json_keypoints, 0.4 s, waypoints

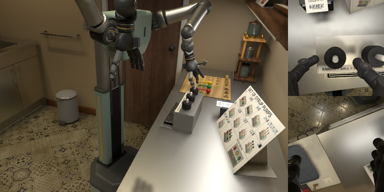R 449 -500 1320, 0 0 -100, 0 100 0, 126, tips 0 -75 145, 23 74 147, 0 74 147, -23 74 147. L 481 136 1068, 33 4 -94, 11 -99 0, 62, tips 0 40 145, 23 -100 132, 0 -39 147, -23 -102 129. Base. Camera 974 -1141 1626, -51 74 -44, 82 58 3
{"right": {"points": [449.7, -500.7, 1439.8, 449.4, -573.5, 1319.7, 449.5, -427.4, 1320.0], "thumb": [0.0, -75.3, 145.1], "index": [23.0, 73.6, 146.7], "middle": [0.0, 73.6, 146.7], "ring": [-23.0, 73.6, 146.7]}, "left": {"points": [441.8, 131.1, 1181.3, 486.1, 95.2, 1068.1, 476.7, 176.5, 1068.2], "thumb": [0.0, 40.4, 144.9], "index": [23.0, -99.9, 131.6], "middle": [0.0, -39.1, 146.6], "ring": [-23.0, -102.3, 129.4]}, "base": [0.0, 0.0, 0.000]}

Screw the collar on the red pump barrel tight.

{"right": {"points": [449.5, -500.4, 1440.0, 449.3, -573.3, 1319.9, 449.4, -427.2, 1320.1]}, "left": {"points": [441.9, 131.1, 1181.1, 487.9, 78.3, 1067.7, 474.7, 193.6, 1068.0], "thumb": [0.0, 59.8, 148.0], "index": [23.0, -86.9, 140.6], "middle": [0.0, -61.7, 148.9], "ring": [-23.0, -84.1, 141.5]}}
